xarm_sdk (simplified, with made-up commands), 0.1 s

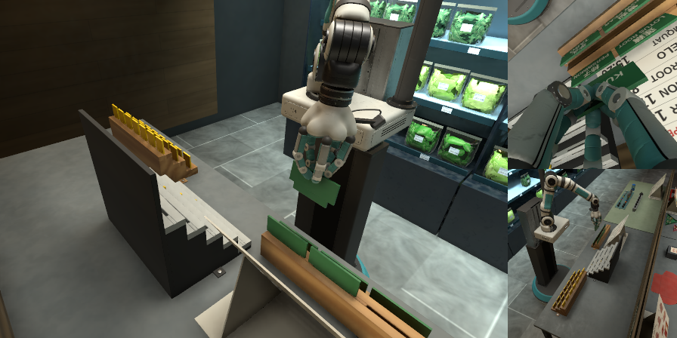R 443 258 257, 12 1 -99, 99 -1 12, 12, tips 0 -9 146, 10 -3 149, 8 14 146, -9 14 146, -11 -3 147. Base. Camera 925 573 627, -58 -61 -55, -74 68 3
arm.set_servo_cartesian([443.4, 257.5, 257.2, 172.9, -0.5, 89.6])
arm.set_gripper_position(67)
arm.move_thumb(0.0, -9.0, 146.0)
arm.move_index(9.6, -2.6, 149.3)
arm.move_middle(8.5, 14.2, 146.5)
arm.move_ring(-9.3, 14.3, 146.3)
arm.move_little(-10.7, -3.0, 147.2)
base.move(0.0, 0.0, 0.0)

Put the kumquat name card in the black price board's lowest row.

arm.set_servo_cartesian([456.7, 205.6, 245.3, 173.1, 0.0, 89.8])
arm.set_gripper_position(0)
arm.move_thumb(0.0, -5.7, 144.6)
arm.move_index(3.1, 2.4, 145.3)
arm.move_middle(6.2, 8.5, 143.8)
arm.move_ring(-7.2, 9.5, 144.1)
arm.move_little(-5.5, 0.0, 144.2)
base.move(-0.1, 0.2, 0.0)
